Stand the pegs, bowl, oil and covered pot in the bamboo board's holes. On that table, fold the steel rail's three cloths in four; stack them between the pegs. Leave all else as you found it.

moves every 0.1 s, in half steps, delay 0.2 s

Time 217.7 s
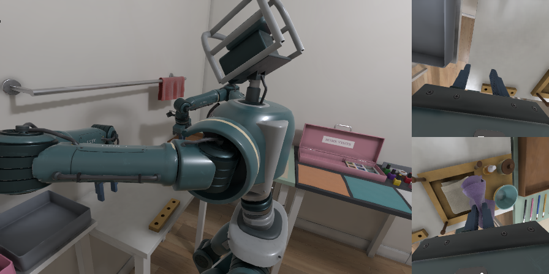C520 R482604496504596526536474590010e539536525 L431614392500600500537500593045e437540319

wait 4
R501506506501500502500
R504512512
R506518515500502500500
R504520512
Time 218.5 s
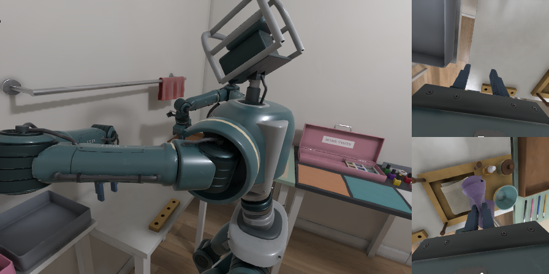C520 R482605497503596526536474590010e540536525 L431614392500600500537500593045e437540319

R499522503
R495522491501500502500
R493520483
R492518477
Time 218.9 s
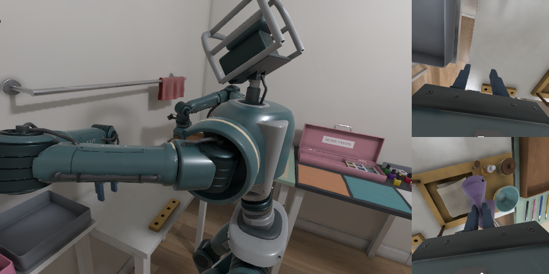C520 R482609498503597526537475590010e541538525 L431614392500600500537500593045e437540319

R490516476502500499500e467496493
R490516476e466494491
R491516478502500499500
R492516477502500499500
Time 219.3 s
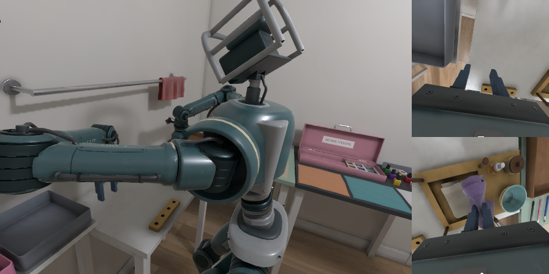C520 R480613494503596527537474589010e536539525 L431614392500600500537500593045e437540319

R494518480
R495520482502500499500
R495524487504500498500
R496524488
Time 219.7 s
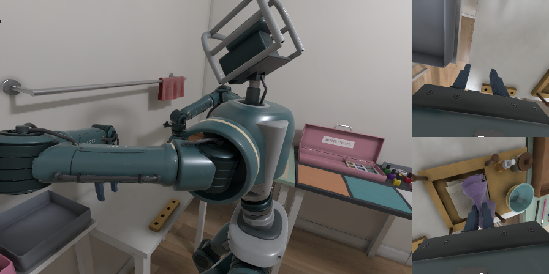C520 R479617489503596528537473589010e530539523 L431614392500600500537500593045e437540319

R498522492
R500516496
R499510498
hold
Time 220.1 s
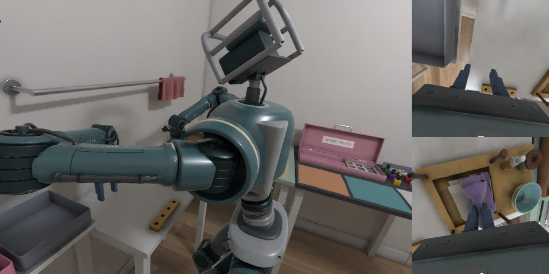C520 R478622487504596529536472589010e525541521 L431614392500600500537500593045e437540319

hold
hold
R500502496502500499500
R498508492
R496514488
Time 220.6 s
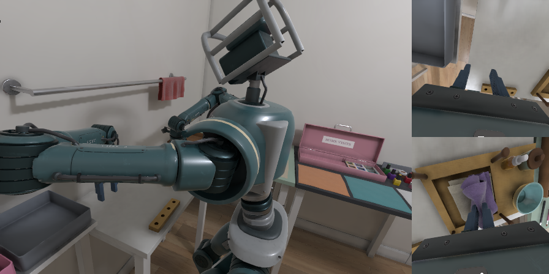C520 R478622487504596529536472589010e525542521 L431614392500600500537500593045e437540319

R496518488
R497518486
R497518486502500499500
R495516487
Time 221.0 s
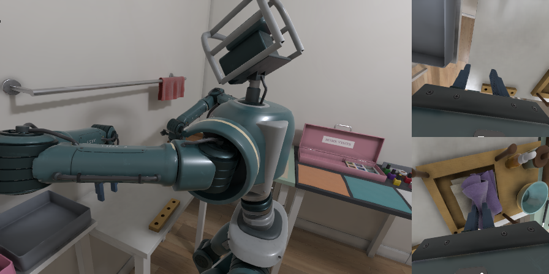C520 R477626485504595529536471589010e522543520 L431614392500600500537500593045e437540319

R496516488500500500500
R498514488496500502500
R499514489496500502500
R498512492496500502500
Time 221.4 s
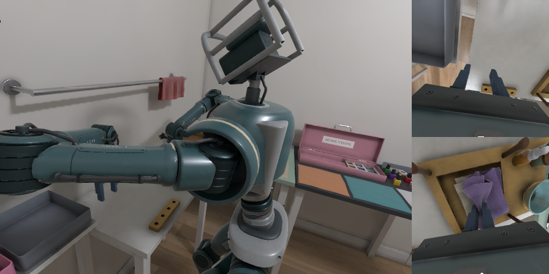C520 R476629482505595530536471588010e518545518 L431614392500600500537500593045e437540319

R497508495
R498504496
hold
R500500500
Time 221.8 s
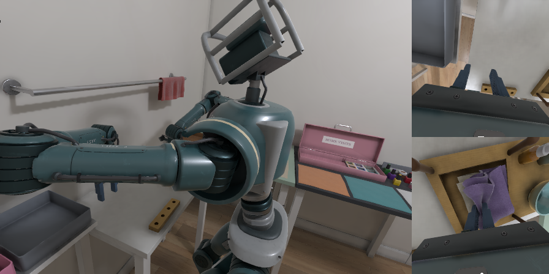C520 R476631480503596528537473589010e518547518 L431614392500600500537500593045e437540319

hold
R500500500498500501536
R497498495494498501500
R495494491490498503500
R495494487487500505500
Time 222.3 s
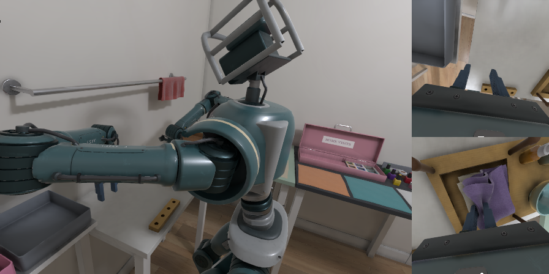C520 R476631480503596527537474589019e518547518 L431614392500600500537500593045e437540319

R495494487488500507500
R495494487488500507500
R494492489488500504500
R495492491490500503500
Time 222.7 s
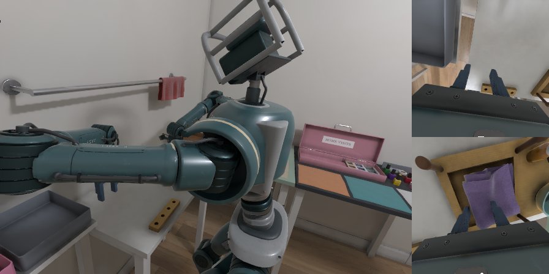C520 R475630477499598518537483591046e520547520 L431614392500600500537500593045e437540319

R497488495
R499480494495500503500
R496472493493500504500
R499464494492500502500
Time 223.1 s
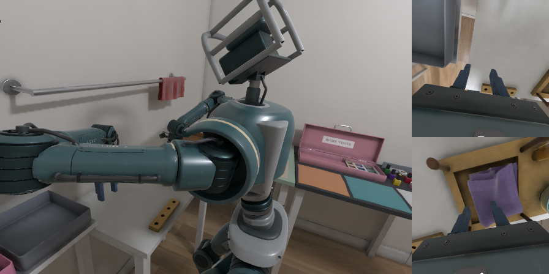C520 R474628476497599513537489592046e523546521 L431614392500600500537500593045e437540319

R498458496492500502500
R499450498495500503500
R501446497495500503500e518472504
R500438500494500501500
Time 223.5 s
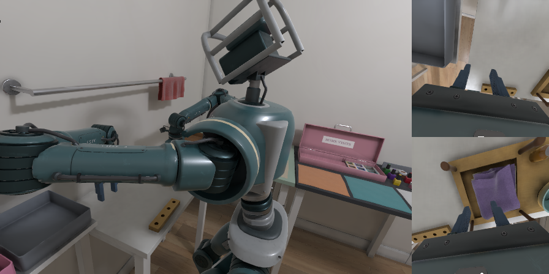C520 R474620475495600507537495593046e526544522 L431614392500600500537500593045e437540319

R500434500496500500500
R500440500496500502500
R500454500
R501476502
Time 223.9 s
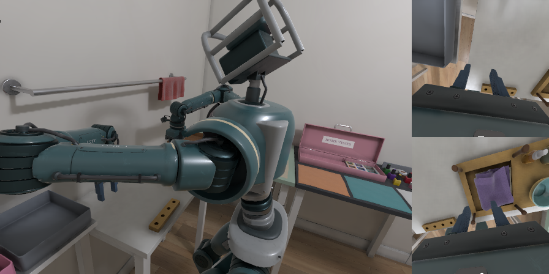C520 R474606474494600503537499593046e531538523 L431614392500600500537500593045e437540319

R500492500
hold
hold
B500499500
B500496500
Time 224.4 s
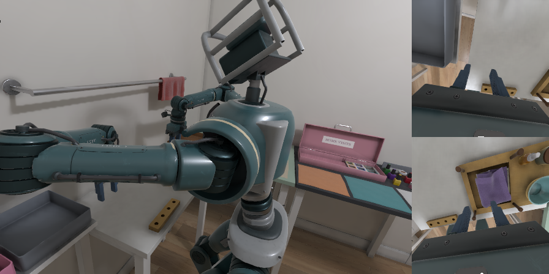C520 R474602474493600503537500593046e532536523 L431614392500600500537500593045e437540319

B500490500
B500485500
B500480500
L500500500 B500476500
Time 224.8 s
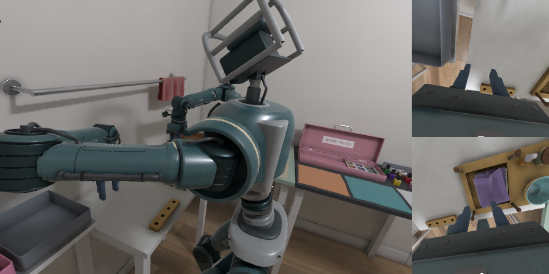C520 R474602477493600503537500593046e533536525 L432614394500600500537500593045e437540321

B500472500
B500469500
B500466500
B500464500
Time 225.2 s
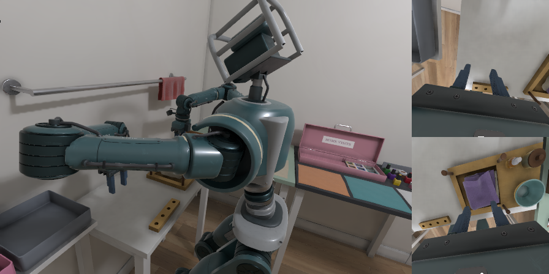C520 R479602486493600503537500593046e537536534 L436614404500600500537500593045e441540330

B500463500
B500462500
B500462500
B500462500
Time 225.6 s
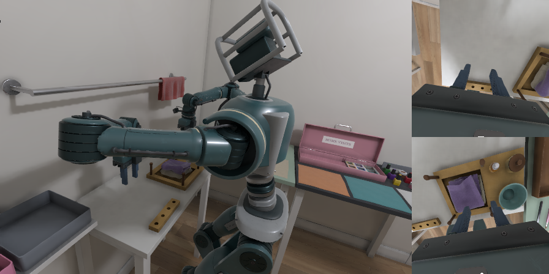C520 R484602501493600503537500593046e542536548 L442614418500600500537500593045e447540344

B500464500
B500466500
B500469500
B500473500
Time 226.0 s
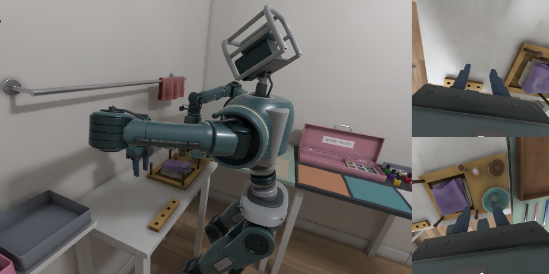C520 R490602515493600503537500593046e548536562 L448614433500600500537500593045e453540359

B500477500
B500481500
B500485500
B500490500
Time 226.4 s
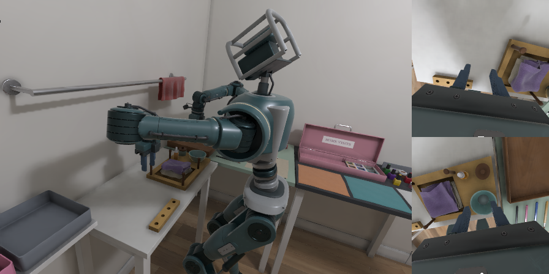C520 R495602525493600503537500593046e553536573 L452614443500600500537500593045e457540370

hold
hold
hold
hold
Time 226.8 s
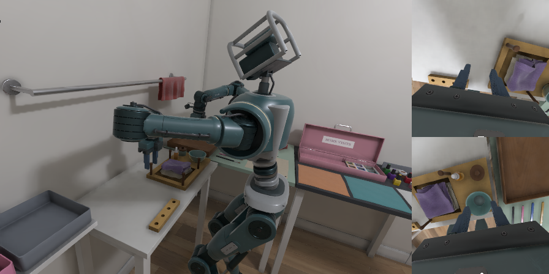C520 R496602529493600503537500593046e555536578 L453614446500600500537500593045e459540374

hold
R500498500 L500498500
R500488500e500488500 L500488500e500488500
R500472500e500472500 L500472500e500472500
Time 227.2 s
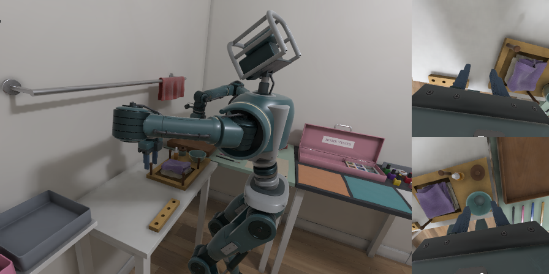C520 R496602529493600503537500593046e555536577 L453614446500600500537500593045e459540373

R500458500e500460500 L500458500e500458500
R500448500e500454500 L500448500e502454499
R500450500e502454499 L500450500e499454498
R500452500e500456500 L500454500e500456500
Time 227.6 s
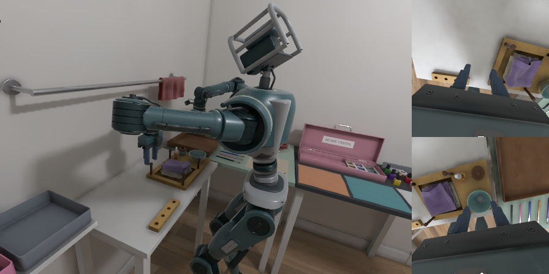C520 R496595528493600503537500593046e555531577 L453607446500600500537500593045e459535373

R500456500e500456500 L500456500e500456500
R500458500e500456500 L500456500e500456500
R500458500e500456500 L500458500e500458500
R500458500e500456500 L500458500e500458500
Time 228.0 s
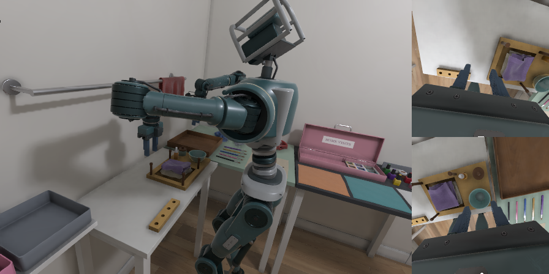C520 R496585529493600503538500593046e555522577 L453597446500600500537500593045e459525373

R500462500e500460500 L500464500e500460500
R500476500e498468501 L500476500e499468503
hold
hold
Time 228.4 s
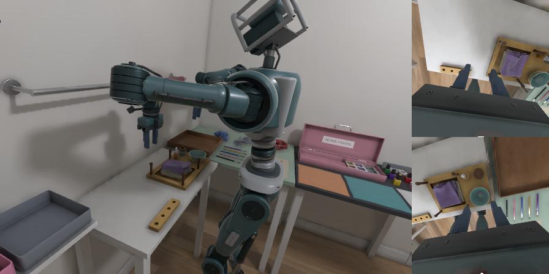C520 R496576529493600503537500593046e555513577 L453589446500600500537500593045e459517373

hold
L500498500
hold
R500496500500502500500 L503496501500502500500
R501490502496508500500 L506490503501508502500
